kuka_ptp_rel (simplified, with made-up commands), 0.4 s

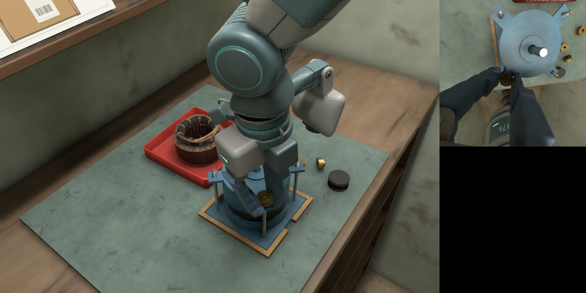R joints 19 27 115 -11 41 -149, 465 -184 121, -9 -10 -99, -66 -74 14, 24. Torso joints 248. Camera 412 180 545, 25 -70 -66, -96 -28 -6

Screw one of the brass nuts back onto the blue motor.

PTP_REL {A1 1.60, A2 1.13, A3 -2.07, A4 7.54, A5 4.54, A6 42.39}
GRIP(0.0)
